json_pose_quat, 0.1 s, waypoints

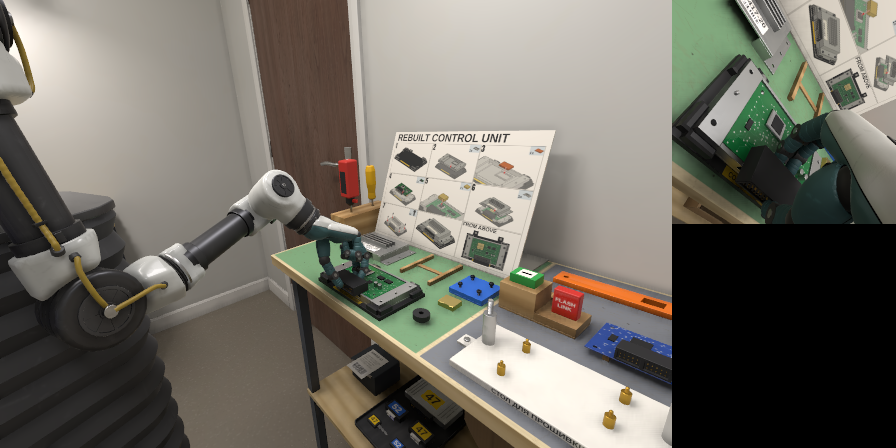R 411 -367 41, -14 -35 -93, 92 -39 0, 30, tips 14 24 124, 24 68 125, 6 69 125, -10 43 56, -22 42 51. Base. Camera -78 -693 356, 78 54 -32, 55 -83 -9
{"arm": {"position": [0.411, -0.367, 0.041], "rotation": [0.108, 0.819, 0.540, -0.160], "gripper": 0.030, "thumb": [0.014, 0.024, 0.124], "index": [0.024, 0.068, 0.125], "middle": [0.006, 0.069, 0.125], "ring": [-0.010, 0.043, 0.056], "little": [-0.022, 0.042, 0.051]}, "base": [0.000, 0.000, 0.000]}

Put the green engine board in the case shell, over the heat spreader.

{"arm": {"position": [0.410, -0.368, 0.034], "rotation": [0.104, 0.817, 0.545, -0.155], "gripper": 0.016, "thumb": [0.018, 0.059, 0.111], "index": [0.022, 0.051, 0.120], "middle": [0.005, 0.052, 0.119], "ring": [-0.011, 0.043, 0.056]}, "base": [0.000, 0.001, 0.000]}
